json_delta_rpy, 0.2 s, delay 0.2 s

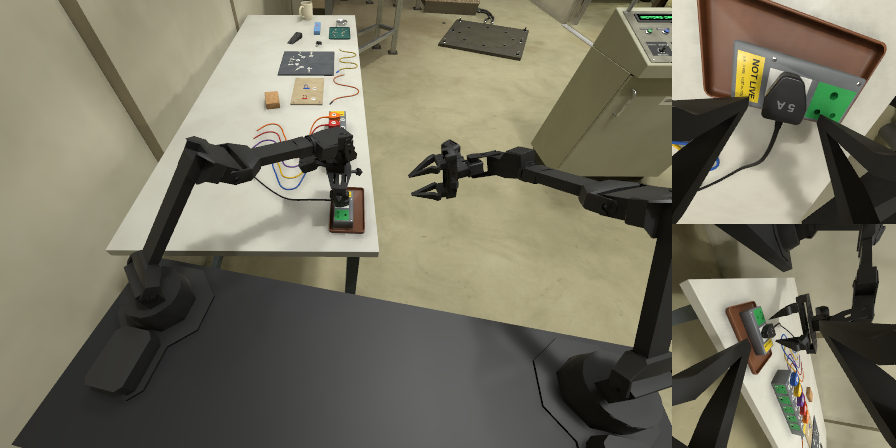R 450 -76 977, -25 92 -30, -5 29 95, 66. L 468 129 872, -1 4 -100, -99 -16 1, 66. Camera -133 15 1500, 61 12 -78, 20 -98 0

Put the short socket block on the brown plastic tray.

{"left": {"position": {"x": -5.3, "y": 7.9, "z": 31.8}, "rotation": {"roll": -0.2, "pitch": -0.3, "yaw": 0.3}}}
